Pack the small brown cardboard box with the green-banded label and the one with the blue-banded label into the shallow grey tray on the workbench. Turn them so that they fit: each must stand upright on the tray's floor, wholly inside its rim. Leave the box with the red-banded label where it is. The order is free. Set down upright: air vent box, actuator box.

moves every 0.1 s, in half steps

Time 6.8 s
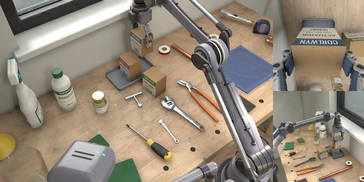C548 R498681482500600500558500419074

R500500500
hold
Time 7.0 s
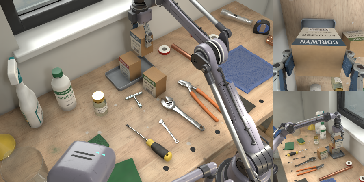C548 R498681482500600500558500419074

R500502500
R501516502
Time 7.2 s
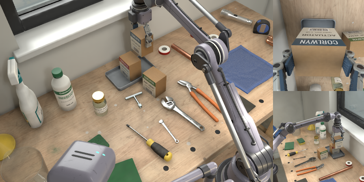C548 R498682482500600500558500419074

R501534502
R500552500
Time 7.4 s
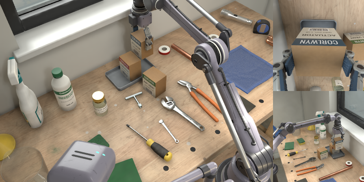C548 R498686482500600500558500419074

R500564500
R498570501
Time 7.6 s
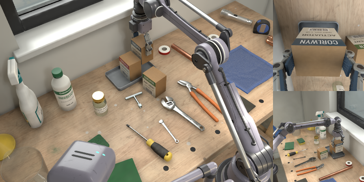C548 R498694482500600500558500419074

R498568501
R500554500
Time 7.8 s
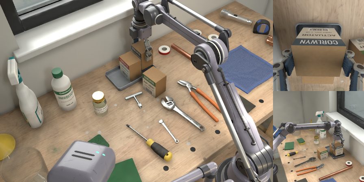C548 R498701482500600500558500419074

R501540502
R501528502
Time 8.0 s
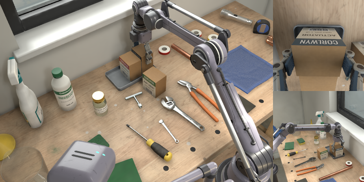C548 R498705482500600500558500419074

R500520500
R500512500
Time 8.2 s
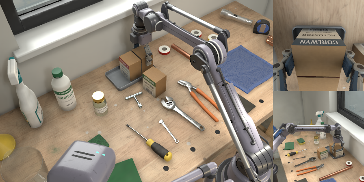C548 R498707482500600500558500419074

R500504500
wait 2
R500502500500500500520
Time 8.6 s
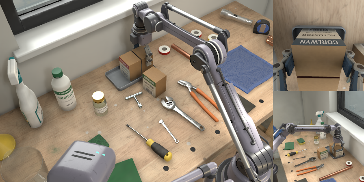C548 R498707482500600500558500419074

hold
hold
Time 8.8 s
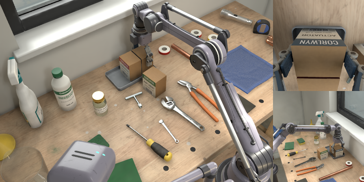C548 R498707482500600500558500419092

hold
hold
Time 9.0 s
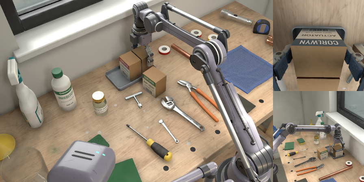C548 R498707482500600500558500419094

hold
R500482500500500500504
R499460498500500500512
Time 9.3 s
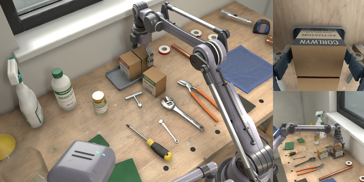C548 R498707482500600500558500419094

R501436496
R505426486500498500500
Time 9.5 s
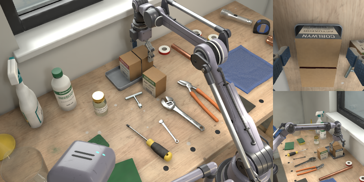C548 R498699482500600500558500419106

R516438459500496500500
R525462429500494500500
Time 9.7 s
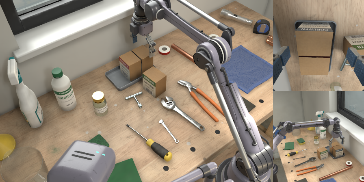C548 R499692478500600500559500419106

R531486413500492500500
R532500411500490500500
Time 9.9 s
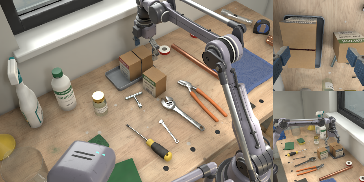C548 R502690469500600500561500421106

R533506413500492500500
R530506419498494501500
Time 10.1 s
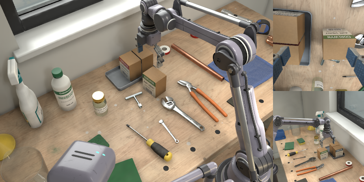C548 R506691459500600501564501423106

R522504436498494501500
R515504455
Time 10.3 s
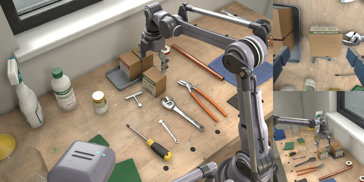C548 R509691452499600500566501425106

R506502478
hold
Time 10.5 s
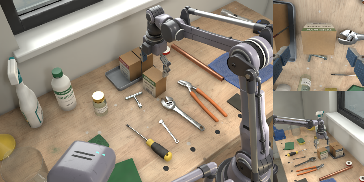C548 R509692449499600500566501425106

hold
hold
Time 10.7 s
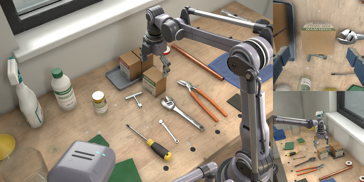C548 R509691449500600500566500425106

hold
R500518500
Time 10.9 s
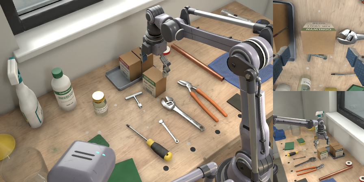C548 R509691449500600500566500425106

R501538502
R501556502500498500500
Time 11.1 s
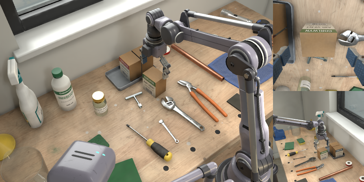C548 R510695449500600500566500425106

R501564502500498500486
R500556500
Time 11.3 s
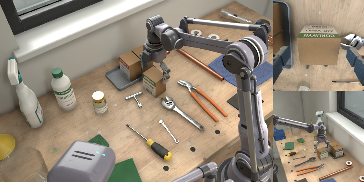C548 R510700449500600500567500425106

R500540500
R500520500
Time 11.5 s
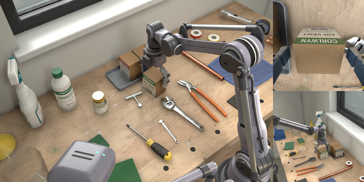C548 R510707449500600500567500425106

hold
hold
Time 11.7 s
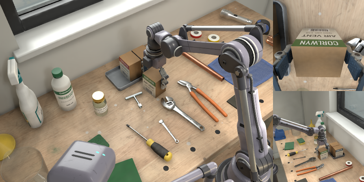C548 R510708449500600500567500425092

R500500500500500500480
hold
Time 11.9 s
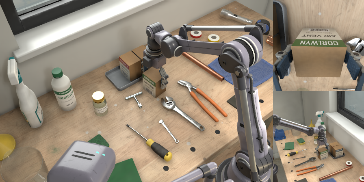C548 R510708449500600500567500425082

hold
hold
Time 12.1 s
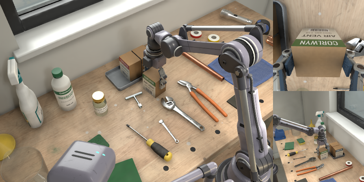C548 R510708449500600500567500425074

hold
R498500501500500500497
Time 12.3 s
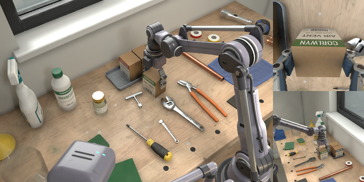C548 R510708449500600500567500425074

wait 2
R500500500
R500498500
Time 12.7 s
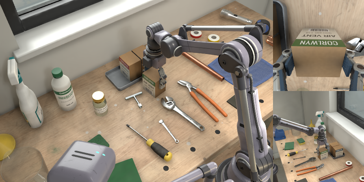C548 R510708449500600500567500425074

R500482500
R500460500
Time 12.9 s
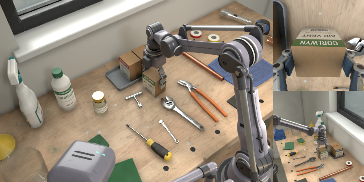C548 R509706449500600500567500425074

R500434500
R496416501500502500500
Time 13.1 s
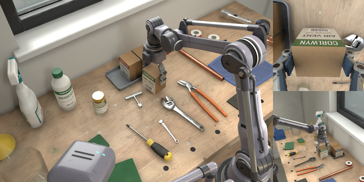C548 R509700449500600500567500425075

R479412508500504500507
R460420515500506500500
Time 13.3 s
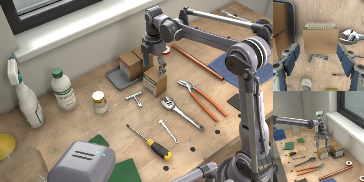C548 R508690450500600500566500425075

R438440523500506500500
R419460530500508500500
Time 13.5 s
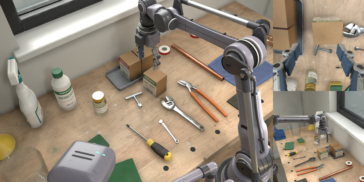C548 R502683452500600500564500423072

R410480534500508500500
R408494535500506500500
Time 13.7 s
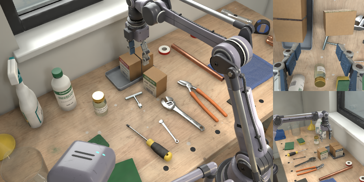C548 R492681456500600499561499421072

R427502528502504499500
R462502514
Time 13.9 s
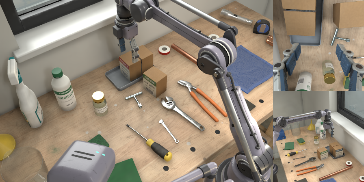C548 R484681459501600500560499420072

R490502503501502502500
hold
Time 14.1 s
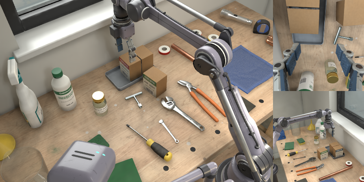C548 R482681460501600500560499420072

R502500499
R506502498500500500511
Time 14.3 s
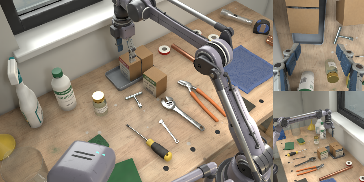C548 R482681460500600500559500419072

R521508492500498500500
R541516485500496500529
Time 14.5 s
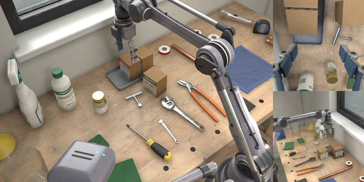C548 R484682459500600500560500420083

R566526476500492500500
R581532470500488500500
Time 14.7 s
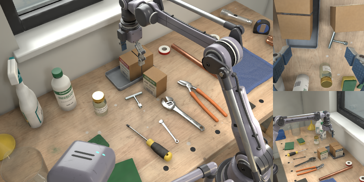C548 R491684457500600500562500421106

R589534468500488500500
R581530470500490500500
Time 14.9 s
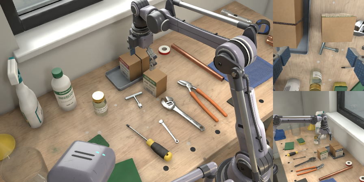C548 R500688453500600500565500424106

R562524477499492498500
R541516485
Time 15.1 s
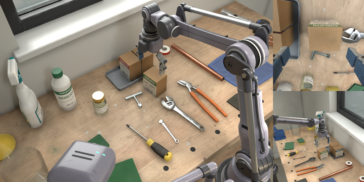C548 R506690451500600500567501426106

R521508492
R506502498500500500500
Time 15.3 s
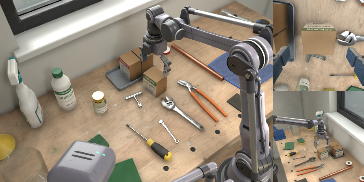C548 R510692449500600500568500427106

hold
hold
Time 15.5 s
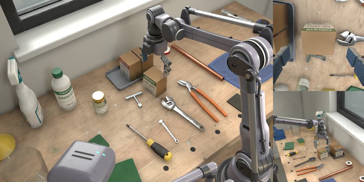C548 R510692449500600500568500427106

R500516500
R500536500
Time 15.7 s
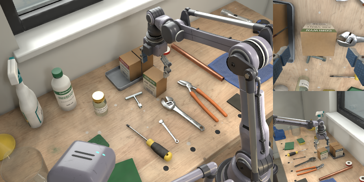C548 R510693449500600500568500427106

R499554502
R499564502500500500486
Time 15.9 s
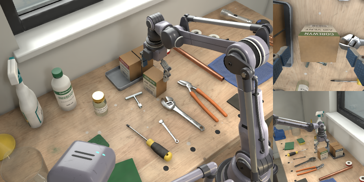C548 R510700450500600500568500427106

R500556500
R500540500
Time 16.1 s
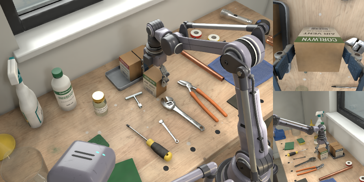C548 R510705450500600500568500427092

R500520500
hold
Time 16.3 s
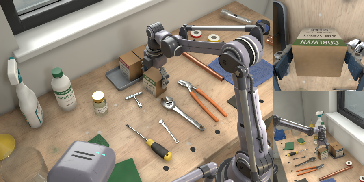C548 R510708450500600500568500427092

R500500500
R500500500500500500480
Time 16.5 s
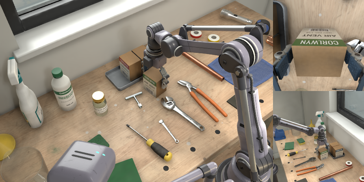C548 R510708450500600500568500427092

hold
hold
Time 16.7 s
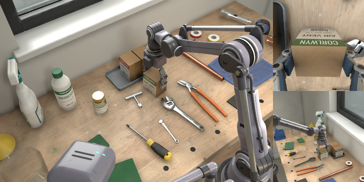C548 R510708449500600500568500427074

hold
hold
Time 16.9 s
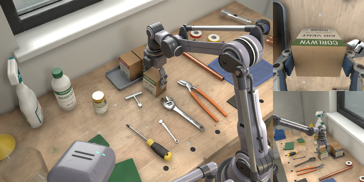C548 R510708449500600500568500427074

R500500500500500500497
hold
hold
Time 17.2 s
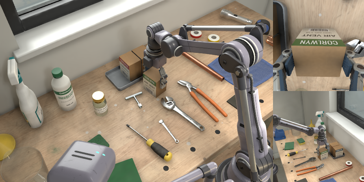C548 R510708449500600500568500427074

R500482500
R500460500
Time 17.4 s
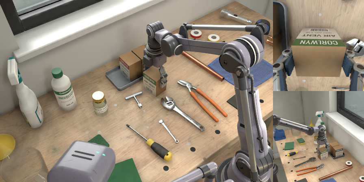C548 R510705450500600500568500427074

R498432501
R494414502500502500500
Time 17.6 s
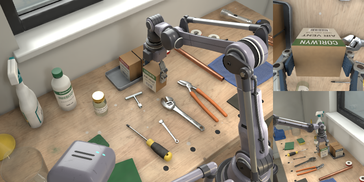C548 R510697450500600500568500427074

R477410508500506500500
R459418515500506500500
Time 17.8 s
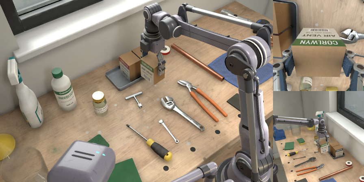C548 R507688451500600500566500425074

R436438523500506500500
R418460528500508500500
